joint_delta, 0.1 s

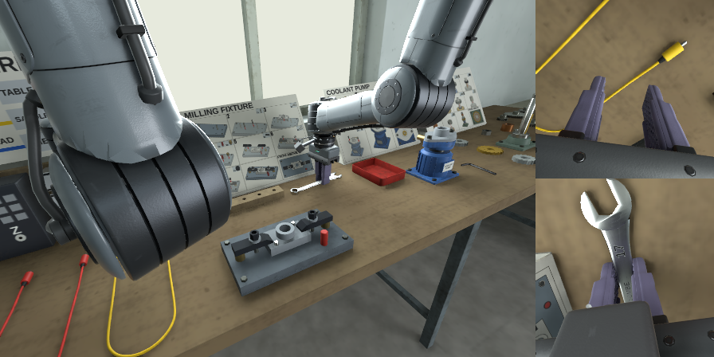R joints 3 -9 7 77 37 -76 41, 412 -269 13, 0 0 -100, -99 -11 0, 18. L joints -16 -8 18 111 -35 -94 -125, 319 282 112, 0 0 -100, 63 -78 0, 40. Torso joints 639. Base. Camera -206 190 414, 82 -34 -46, -42 -91 -7

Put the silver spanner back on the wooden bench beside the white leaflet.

R500500500500500500500514
